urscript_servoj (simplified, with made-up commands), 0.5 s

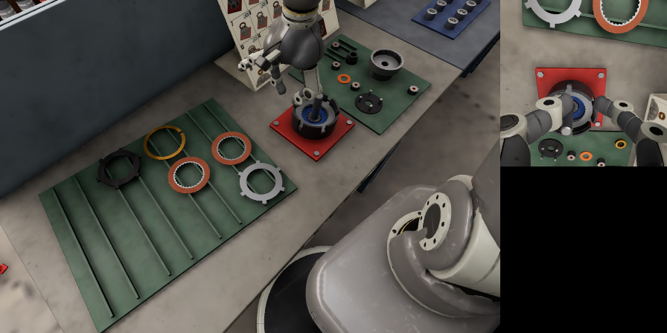R joints 55 18 49 124 -33 54 -14, 475 -82 176, 0 0 -100, 99 10 0, 24, tips 0 -25 176, 30 125 157, 0 23 178, -30 118 163. Torso joints 813. Base. Camera 137 269 670, 41 -29 -86, -60 -80 -2
servoj([0.9533, 0.3086, 0.8478, 2.1579, -0.5761, 0.9359, -0.2476])
rq_move(215)
set_thumb([0.000, -0.025, 0.176])
set_index([0.030, 0.125, 0.157])
set_middle([0.000, 0.023, 0.178])
set_ring([-0.030, 0.118, 0.163])
set_torso([0.813])
set_base([0.000, 0.000, 0.0000])

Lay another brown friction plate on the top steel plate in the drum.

servoj([0.5716, 0.4535, 0.7863, 2.1301, -0.7002, 0.8569, 0.2406])
rq_move(214)
set_index([0.030, 0.124, 0.157])
set_ring([-0.030, 0.121, 0.160])
set_base([0.000, 0.000, -0.0002])
